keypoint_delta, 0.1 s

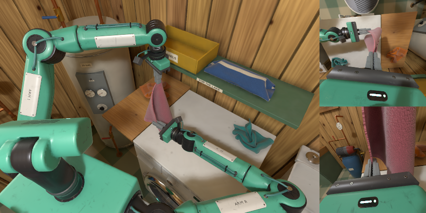R -43 747 550, -75 17 63, 64 1 77, 3. L -23 509 599, 0 100 1, -56 -1 83, 2. Base. Camera 899, -2 75 66, 100 3 0

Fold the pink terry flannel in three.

R501500501503500504498500497 L500500500502500496497500504 B500500500
